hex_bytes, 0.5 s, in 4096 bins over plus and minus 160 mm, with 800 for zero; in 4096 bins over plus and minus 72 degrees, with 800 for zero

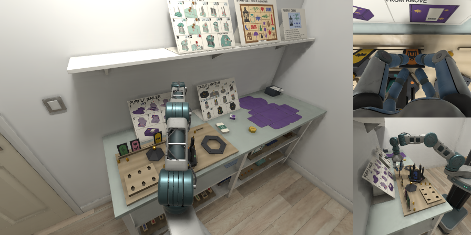R 9 613 774, 0 100 -1, 95 0 -30, 26, tips 0 -22 158, 23 0 158, 0 23 157, -23 0 157. Base. Camera 752, 0 58 81, 100 0 0

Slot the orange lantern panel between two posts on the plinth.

802801871803808808D66800800800800800800800800800800800800800800800
